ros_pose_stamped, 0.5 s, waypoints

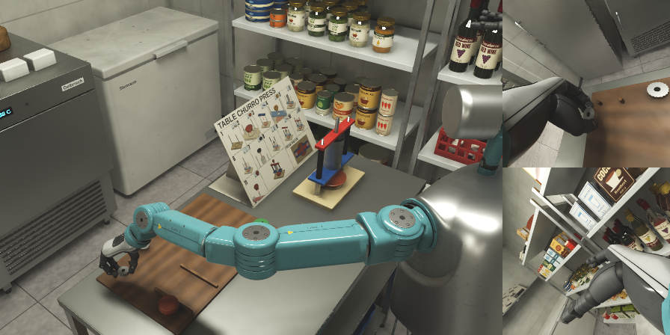R 499 -316 547, 86 50 3, 50 -86 -2, 96, tips 15 -12 123, 21 106 124, 4 106 125. L 454 787 61, 0 0 -100, -41 -91 0, 23, tips 15 -28 124, 24 -65 125, 6 -66 125. Base. Camera -437 817 991, 74 -33 -59, -41 -91 0
right_pose: {position: {x: 0.4994, y: -0.3160, z: 0.5471}, orientation: {x: -0.674, y: -0.174, z: -0.692, w: 0.194}}
right_gripper: {position: 0.0960}
right_thumb: {thumb_x: 0.0150, thumb_y: -0.0120, thumb_z: 0.1231}
right_index: {index_x: 0.0212, index_y: 0.1056, index_z: 0.1242}
right_middle: {middle_x: 0.0040, middle_y: 0.1063, middle_z: 0.1253}
left_pose: {position: {x: 0.4543, y: 0.7870, z: 0.0610}, orientation: {x: 0.978, y: -0.207, z: 0.001, w: 0.001}}
left_gripper: {position: 0.0225}
left_thumb: {thumb_x: 0.0150, thumb_y: -0.0278, thumb_z: 0.1241}
left_index: {index_x: 0.0238, index_y: -0.0645, index_z: 0.1252}
left_middle: {middle_x: 0.0062, middle_y: -0.0663, middle_z: 0.1252}
base: {forward: 0.0000, left: 0.0000, turn_left: 0.000}

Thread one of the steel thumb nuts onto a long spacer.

right_pose: {position: {x: 0.4993, y: -0.3161, z: 0.5470}, orientation: {x: -0.674, y: -0.174, z: -0.692, w: 0.194}}
left_pose: {position: {x: 0.4849, y: 0.6811, z: 0.1162}, orientation: {x: 0.972, y: -0.236, z: 0.001, w: 0.002}}
left_gripper: {position: 0.0077}
left_thumb: {thumb_x: 0.0160, thumb_y: -0.0407, thumb_z: 0.1204}
left_index: {index_x: 0.0228, index_y: -0.0578, index_z: 0.1235}
left_middle: {middle_x: 0.0060, middle_y: -0.0599, middle_z: 0.1232}
